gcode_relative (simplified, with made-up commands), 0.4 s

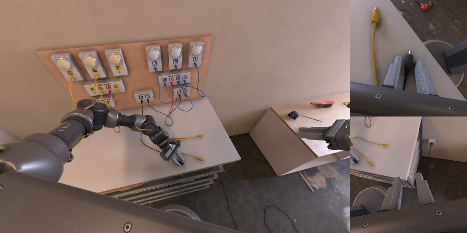R 487 -389 333, 44 48 -76, 74 -67 1, 25. L 406 50 18, -24 -62 -75, -93 36 0, 25. Base. Head 12 50. Camera 126 16 746, 63 14 -77, 21 -98 0

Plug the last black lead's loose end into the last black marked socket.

T2 G91 G1 X0.0 Y0.0 Z-0.5 A0.0 B0.2 C-0.1 S0.4
